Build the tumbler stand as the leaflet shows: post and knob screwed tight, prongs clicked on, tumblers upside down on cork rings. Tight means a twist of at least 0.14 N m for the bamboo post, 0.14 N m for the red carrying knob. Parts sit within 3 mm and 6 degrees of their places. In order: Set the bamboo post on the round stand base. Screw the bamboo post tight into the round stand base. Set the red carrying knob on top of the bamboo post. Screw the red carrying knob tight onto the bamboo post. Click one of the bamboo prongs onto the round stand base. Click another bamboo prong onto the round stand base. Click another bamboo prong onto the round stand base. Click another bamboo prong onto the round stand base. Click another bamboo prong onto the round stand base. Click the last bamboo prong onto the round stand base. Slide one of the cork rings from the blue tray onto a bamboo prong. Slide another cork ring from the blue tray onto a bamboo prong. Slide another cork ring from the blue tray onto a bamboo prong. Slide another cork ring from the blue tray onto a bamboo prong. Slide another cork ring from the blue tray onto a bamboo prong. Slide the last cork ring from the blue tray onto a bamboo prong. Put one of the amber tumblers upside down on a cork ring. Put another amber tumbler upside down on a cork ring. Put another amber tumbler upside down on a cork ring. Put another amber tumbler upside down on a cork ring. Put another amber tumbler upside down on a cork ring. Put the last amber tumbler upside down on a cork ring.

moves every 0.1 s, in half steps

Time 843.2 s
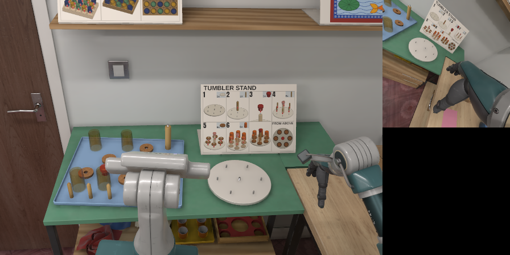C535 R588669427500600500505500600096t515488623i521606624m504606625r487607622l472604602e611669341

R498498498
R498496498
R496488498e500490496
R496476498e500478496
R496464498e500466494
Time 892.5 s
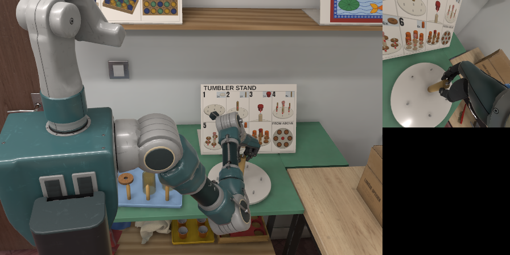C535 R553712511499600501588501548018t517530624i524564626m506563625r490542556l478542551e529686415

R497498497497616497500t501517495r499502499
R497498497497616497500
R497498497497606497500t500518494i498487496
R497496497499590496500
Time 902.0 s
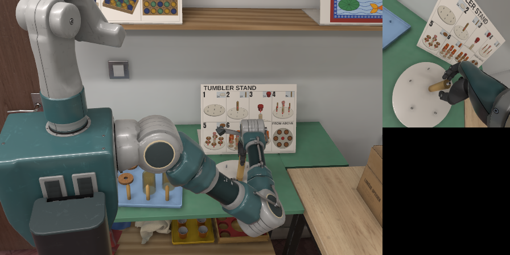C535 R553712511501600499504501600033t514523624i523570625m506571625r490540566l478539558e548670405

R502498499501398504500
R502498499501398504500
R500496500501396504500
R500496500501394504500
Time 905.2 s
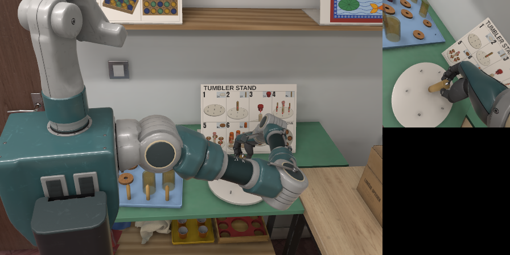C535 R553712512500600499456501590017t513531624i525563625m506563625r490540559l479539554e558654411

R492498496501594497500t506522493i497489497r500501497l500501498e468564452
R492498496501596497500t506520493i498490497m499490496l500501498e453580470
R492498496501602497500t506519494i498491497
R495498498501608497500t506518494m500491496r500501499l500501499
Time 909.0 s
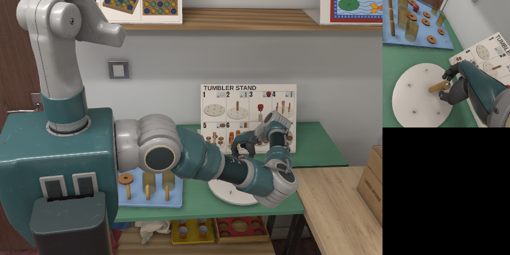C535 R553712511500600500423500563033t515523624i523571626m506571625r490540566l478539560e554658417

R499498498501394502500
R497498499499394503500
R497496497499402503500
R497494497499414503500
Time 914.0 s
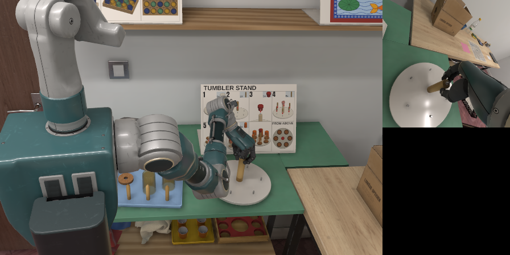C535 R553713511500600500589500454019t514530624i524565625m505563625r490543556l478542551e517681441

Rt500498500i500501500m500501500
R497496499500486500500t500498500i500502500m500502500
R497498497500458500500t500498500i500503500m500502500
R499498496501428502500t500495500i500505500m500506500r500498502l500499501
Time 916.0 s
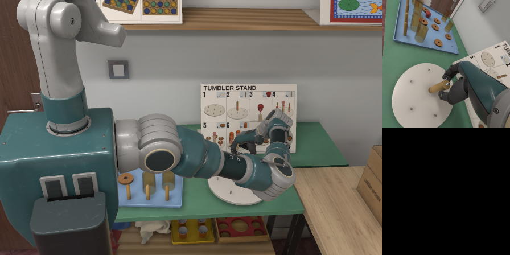C535 R553713511501600500413501550033t515523624i523571625m506571625r490540566l479539560e553657425

R497498497501396502500
R497496497501408502500
R496496495498426501500
R497496492498456501500
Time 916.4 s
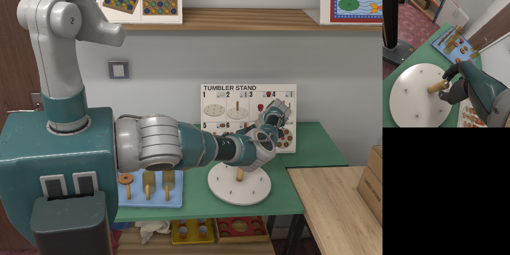C535 R553713512499600501401499487033t515523624i523571625m506571625r490540566l479539560e544652446

R497496492
hold
R496498495499500498500
hold
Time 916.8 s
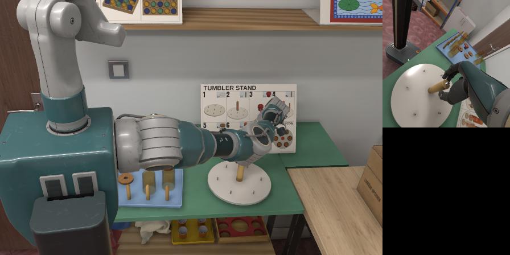C535 R553713512499600500402499480033t515523624i523571625m506571625r490540566l479539560e542651448

hold
R496498495
hold
hold
hold
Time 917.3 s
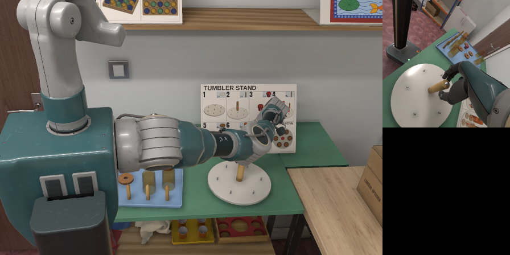C535 R553713512500600500402500480033t515523624i523571625m506571625r490540566l479539560e542651449

Rt500503500i500497500m500497500
R497500492t500509500i500495500m500495500
Rt500504500i500495500m500495500
Rt500504500i500495500m500495500
Rt500499500i500495500m500495500
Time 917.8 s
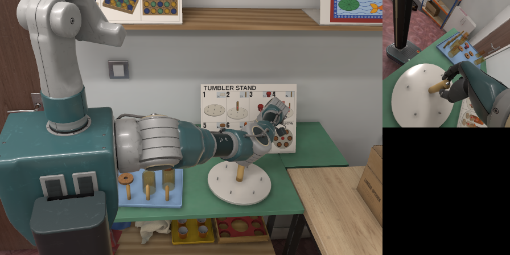C535 R553713512500600500402500480023t515528624i524566626m506566625r490540566l479539560e542652448

R496498495500504500500t500505499i500498499m500498499
R496498495499530498500t501516495i499493498m499493497r500500498l500501498
R498498494501558497500t503527490i498489496m499489495r500500497l501500497
R499498492501582497500t503529489i498487496m499489495l501500497e550518406
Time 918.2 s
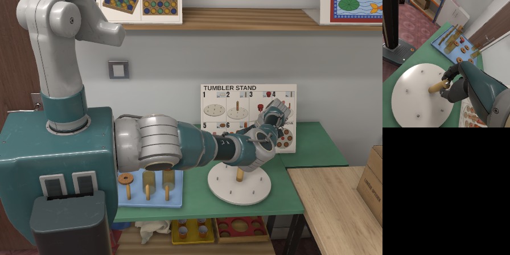C535 R553713512500600500400500500018t514530624i524564625m506563625r490540564l479539558e546654441

R497498492501594497500i498486495m500488495r500500497l501500497e552510395
R496498495501602497500r500500497e544506391
R496496495501606497500t505527489l500500498e531510396
R496496495502606499500t505527490r500500497l500500498
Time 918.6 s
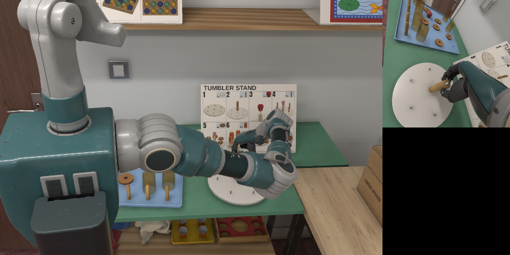C535 R553713511501600499423501564018t513531624i524563625m506563625r491540561l479539555e555656419

R494498496502604499500e502526421
R494496496501602497500t506525491i498488496m499489495r500501497l500501498e470564439
R494496496501602496500t506523492m499489496l500501498e447586459
R495496498501604496500t506522492i498489497m500489496r499501498
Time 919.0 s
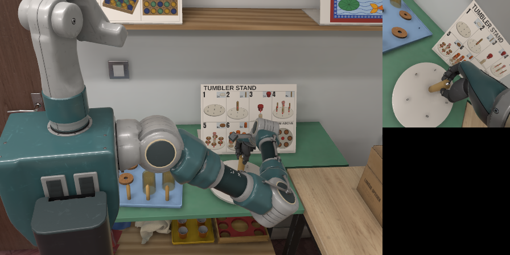C535 R553713511500600500485500599018t514531624i524564625m505564625r491541558l479540553e551666405

R495498498501608496500m500490496r499501499l500501499e443568501
R495498498501614496500t505521493l500501499
R495498498499618498500t504520493r500502499
R497498499499618496500l500501499
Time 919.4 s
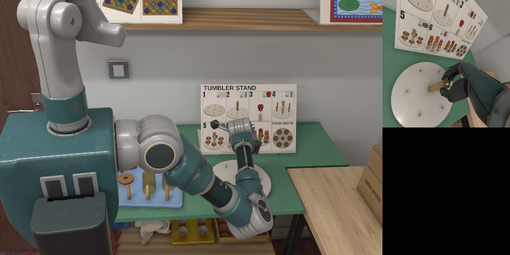C535 R553713511499600500559500580018t515531624i524565625m506564625r490542556l478541551e538680408

R497498499499618496500t503519493m500491496
R497496499499618496500
R497496499499618496500
R497496499499616496500t503520493
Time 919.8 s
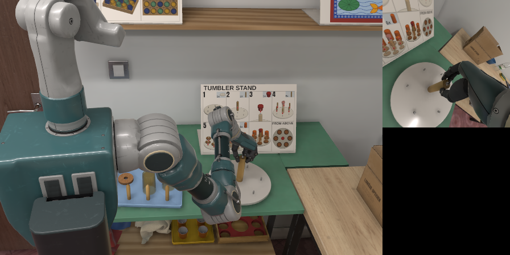C535 R553713511499600501599501511018t515531624i524564625m506563625r490543556l478542551e522686426

R497496499497602497500
R497496497497584497500t503522492
R497496497497552499500
hold
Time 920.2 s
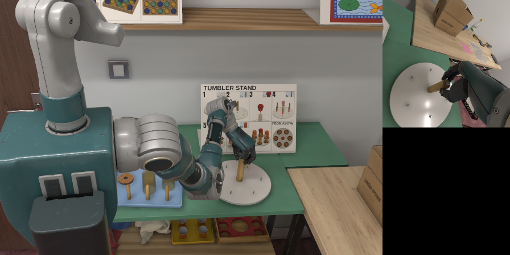C535 R553713511500600500588500453018t515531624i524564625m506563625r490543556l478542551e512683442

hold
R497494497499500498500t503518494i498490497m500493497
Rt501507498i499496499m500497499
R499494496t500499500i500501500m500501500
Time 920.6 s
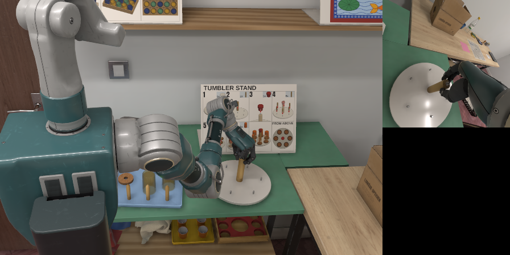C535 R553713511500600500588500452018t515530624i524564625m506563625r490543556l478542551e512683443

R499494496500496500500t500499500i500501500m500501500e510496499
R499496496501470502500t500499500i500502500m500502500e523504475
R499498496501440502500t500499500i500502500m500503500
R499498496501412502500t500495500i500505500m500505500r500500501l500500501
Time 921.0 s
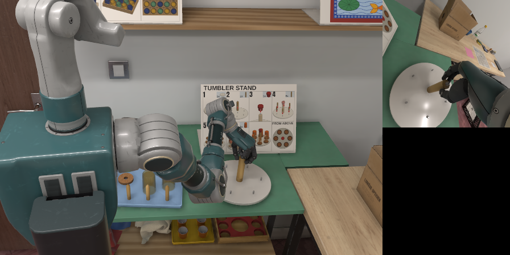C535 R553713511500600500596500471023t515528624i524567626m506566625r490543556l478542551e516684437

R499498496499394503500t500494500r500498504l500498504
R499498496499384503500m500503500r500499503l500499503e573498400
R499498498501382502500t500498500r500498506l500499504
R497498499501384504500r500499505
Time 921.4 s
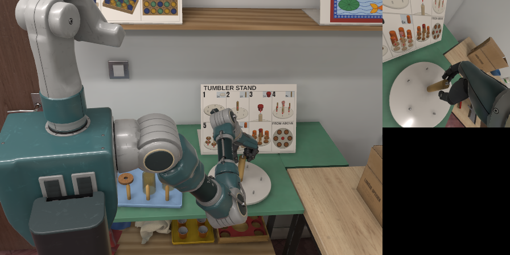C535 R553713511501600499588500547033t515522624i524571626m506570625r490541560l478541554e529685418

R497498499501384504500r500500504l501498504e581452423
R497498499501384504500r500500502
R499498498501384504500r500500502l501499503
R501496497502390506500m500501500
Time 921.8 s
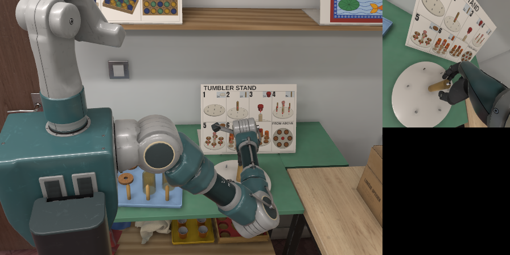C535 R553713511501600498525501597033t515522624i524571626m506570625r490541564l479539558e545673405

R501496497502396506500r500500502e548440509
R500496500502398506500
R500496500502398506500
R502496499501396504500
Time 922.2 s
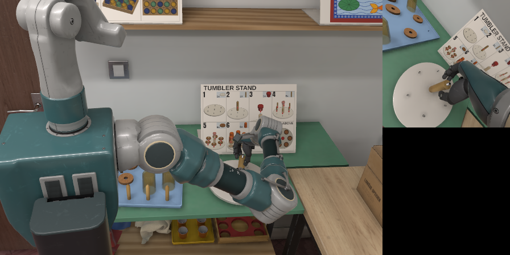C535 R553713511501600499454501589034t515522624i524571626m506571625r490541566l479539559e553662410

R500496500501394504500
R500496500501392504500
R497498499501392504500
R497496497499396504500
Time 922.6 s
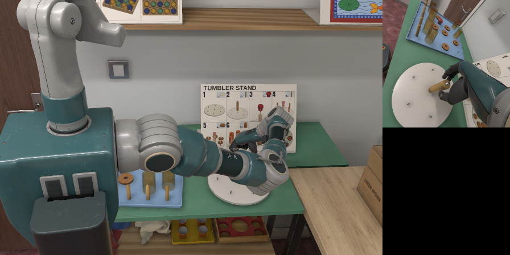C535 R553713511501600501405501532034t515522624i524571626m506571625r490541566l479539559e550658430

R497496497499408503500
R497494497499424503500
R496494495498456501500
hold
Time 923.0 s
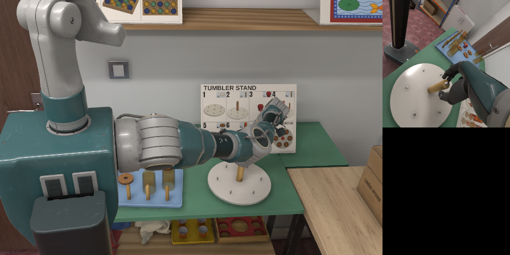C535 R553713512499600501402500480034t515522624i524571626m506571625r490541566l479539559e542652448

R497498491499498498500
R497498492
hold
hold
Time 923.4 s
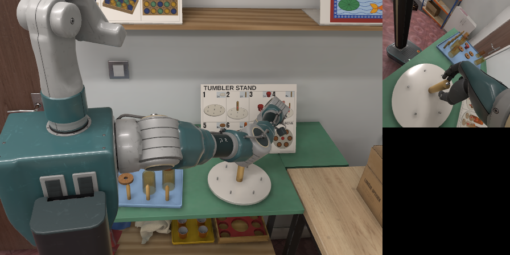C535 R553713511500600500402500479034t515522624i524571626m506571625r490541566l479539559e542652448

hold
hold
Ri500498500
R496498495t500506500i500493500m500494500
R494500496t500511500m500489500
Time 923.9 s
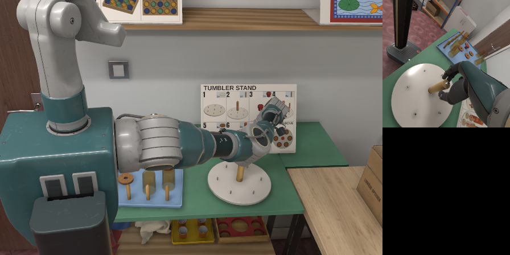C535 R553713512500600500402500479031t515523624i524569626m506570625r490541566l479539559e542652448

Ri500494499
Rt500504500i500494500m500495500
Rt500505498i499496499m500498499
R496498495500504500500t501516494i498492497m500494496r500500497l500500498
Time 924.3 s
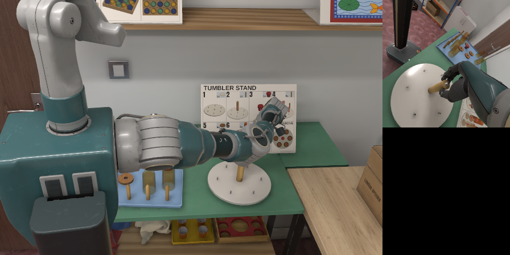C535 R553713512500600500402500480020t515528625i524563626m506563625r490541566l479539559e542652448

R497500497500530500500t503527490i498487495m500489494
R499498496502558499500t503526491i498488496l501500497e538514438
R498498494501582497500t502520493i499490497m500493497r500500497
R497498492501596497500t502522492i498489496m499491496l501501497e555508391
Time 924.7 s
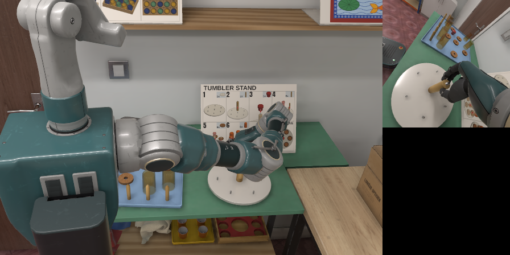C535 R553713512501600500403501523018t514530624i524563625m506562624r490541562l479539556e548655437

R496498495501602497500t503525491i498487496m499489496r500500497
R496498495501604497500t505528489i497486495m499488495r500500497l500500498
R497498497501602497500l500500498
R499498496501596497500m500488495r500501497l500500498
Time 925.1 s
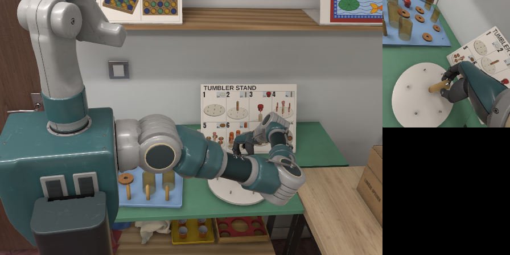C535 R553713512501600499442501582017t513530624i524563625m505562624r491540559l479540553e557654415

R496498495501592497500l500501498e507504442
R495498498501590497500e479550452
R494498496501592497500t506528489r499501498l500501499e458580466
R495496498501590497500
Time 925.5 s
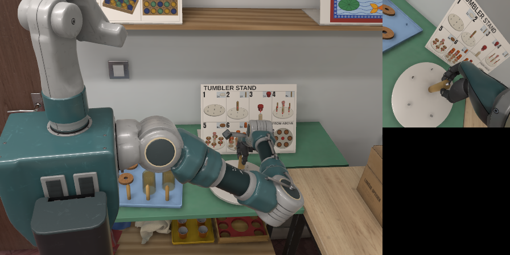C535 R553713511500600500502500600017t513530624i524563625m505563625r490542557l479541551e555661405

R495496498501582497500e458560500
R495496498501558497500
R497496497499528498500
R497496497499508498500
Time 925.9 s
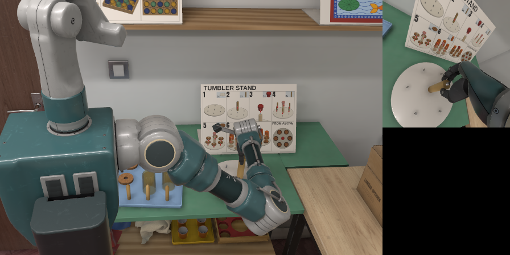C535 R553713511500600500535500594017t514530624i524563625m506563625r490542556l478541551e549669404

hold
hold
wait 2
R497496497499520498500
R497496497499542498500
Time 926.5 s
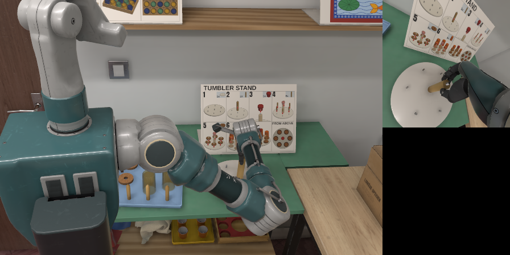C535 R553713511500600500540500592017t514531624i524563625m506563625r490542556l478541551e548670405

R497496497499552498500
R497496497499548498500t507527489m500487494r500501499l500501500
R497496497499532498500
hold
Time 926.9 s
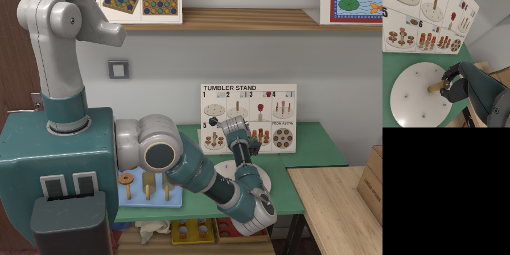C535 R553713511500600500566500575017t515531624i524563625m506563625r490543556l478542551e542676409

hold
hold
R497496497498512501500
R497496497500526500500
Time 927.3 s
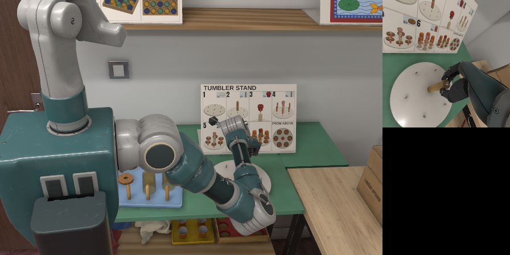C535 R553713511500600500569500573017t515531624i524564625m506563625r490543556l478542551e542676409

R497496497499532498500
R497496497499532498500
hold
R497496497498508501500
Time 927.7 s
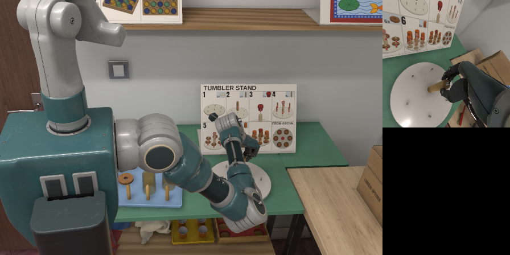C535 R553713511500600500581500558017t514531624i524563625m506563625r490543556l478542551e538679413

hold
hold
R497496497499514498500
R497496497499526498500
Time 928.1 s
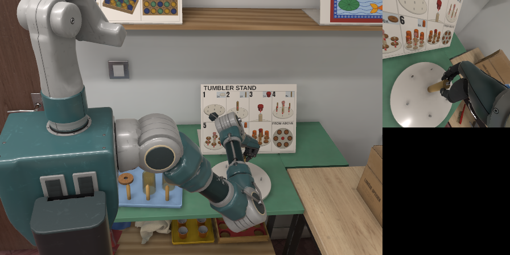C535 R553713511500600500583500555017t514531624i524563625m506563625r490543556l478542551e537680414

R497496497499534498500
R497496497500532500500
R499496496500520500500t510527489i497485495
hold
